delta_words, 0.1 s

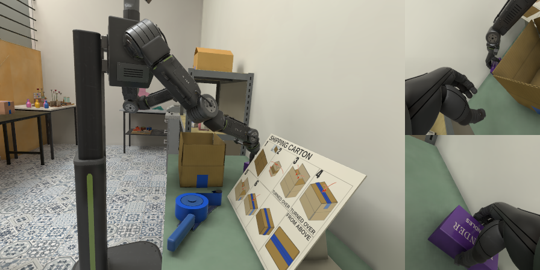R 291 358 1053, 0 100 0, 78 0 62, 62, tips 13 2 105, 18 77 106, 4 76 106, -10 77 102, -23 81 89. L -13 157 1222, 23 97 -6, -94 24 22, 30, tips 13 -18 104, 18 -61 105, 4 -60 105, -10 -61 102, -23 -63 92. Base. Camera 1165, 1 20 98, 100 -6 0

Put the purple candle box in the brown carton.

R close 6t500503500i500497500m500495500r500496500l500496501 L right 0 close 1t500500500i500500501m500501500l500500500 B500500500
